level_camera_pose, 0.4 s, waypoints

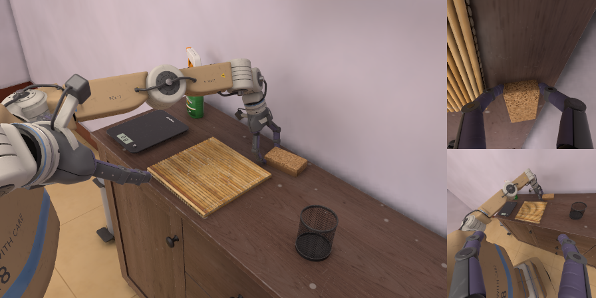R -162 318 449, 13 54 83, 86 36 -36, 126, tips 0 -74 146, 0 74 147. L 153 706 991, 33 94 -8, 61 -14 78, 56, tips 0 36 146, 0 -36 146. Camera 729, 1 57 82, 100 -2 0
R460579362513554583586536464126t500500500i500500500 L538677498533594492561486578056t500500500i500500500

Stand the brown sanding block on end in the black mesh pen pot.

L541669493533594491561486578041t500472492i500540486
